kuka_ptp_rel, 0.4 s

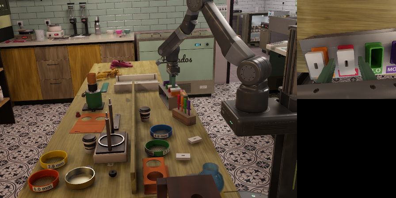R joints 48 52 79 0 50 -55, 380 -453 122, 0 0 -100, 12 -99 0, 49. Torso joints 530. Base. Camera 589 1260 657, -3 -94 -34, -100 5 -4

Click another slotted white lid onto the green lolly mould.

PTP_REL {A1 -1.99, A2 -6.09, A3 4.05, A4 -0.01, A5 2.12, A6 1.09}
GRIP(52.1)
